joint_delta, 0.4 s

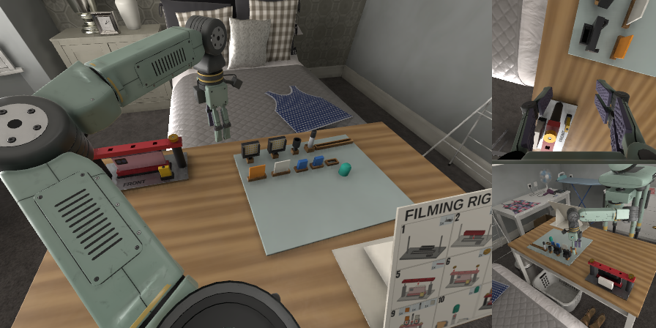R joints -44 112 84 89 68 96 25, 755 -32 162, 0 1 -100, -95 -30 0, 72. Torso joints 600. Base. Head -12 46. Camera 235 -16 531, 68 -14 -72, -20 -98 0

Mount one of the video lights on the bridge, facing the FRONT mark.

R518505510503494491306500 B500500500
